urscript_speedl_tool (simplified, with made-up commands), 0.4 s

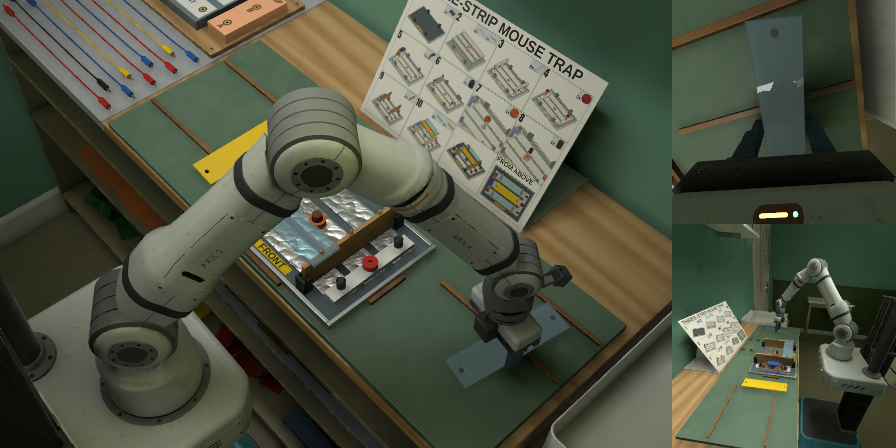R 244 1149 682, 5 100 5, 50 1 -87, 55. Base. Camera 1181, -1 78 63, 100 1 0

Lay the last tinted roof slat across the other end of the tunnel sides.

speedl(in_tool([-0.005, -0.095, -0.137, -0.01, -0.03, 0.33]), a=5)
rq_move(153)
set_base([0.000, 0.000, 0.000])
